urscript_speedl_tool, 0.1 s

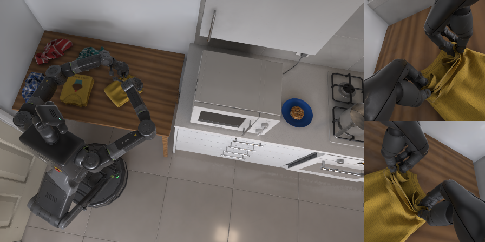R -248 1609 800, -15 98 -9, 38 15 91, 0, tips 15 42 124, 22 54 126, 5 55 125, -13 47 122, -28 49 109. L -322 1608 891, -12 98 -12, -95 -15 -28, 0, tips 16 -42 123, 22 -54 127, 5 -52 125, -12 -47 121, -27 -49 110. Base. Camera 2441, 5 94 34, 100 -5 0

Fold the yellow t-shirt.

speedl(in_tool([-0.015, 0.023, 0.026, -0.14, -0.09, 0.00]), a=5) # right
rq_move(255) # right
set_thumb([0.000, 0.000, 0.000]) # right
set_index([0.000, 0.000, 0.000]) # right
set_middle([0.000, 0.000, 0.000]) # right
set_ring([0.000, 0.000, 0.000]) # right
set_little([0.000, 0.000, 0.000]) # right
speedl(in_tool([-0.012, -0.034, 0.014, 0.16, -0.05, 0.00]), a=5) # left
rq_move(255) # left
set_thumb([0.000, 0.000, 0.000]) # left
set_index([0.000, 0.000, 0.000]) # left
set_middle([0.000, 0.000, 0.000]) # left
set_ring([0.000, 0.000, 0.000]) # left
set_little([0.000, 0.000, 0.000]) # left
set_base([0.000, 0.000, 0.00])
